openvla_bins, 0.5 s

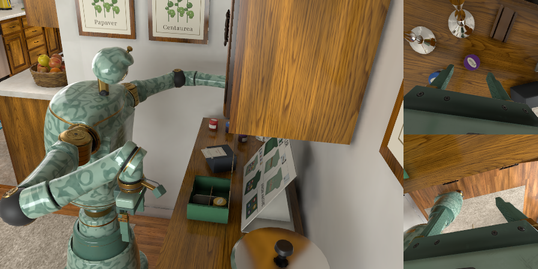R -190 244 936, -5 88 47, -16 45 -88, 110. L 203 -72 1744, 22 88 43, -14 46 -88, 76. Base. Camera 859, 4 -88 -47

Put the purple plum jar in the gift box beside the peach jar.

128 128 128 128 128 128 255 136 158 139 130 126 128 158 128 128 128
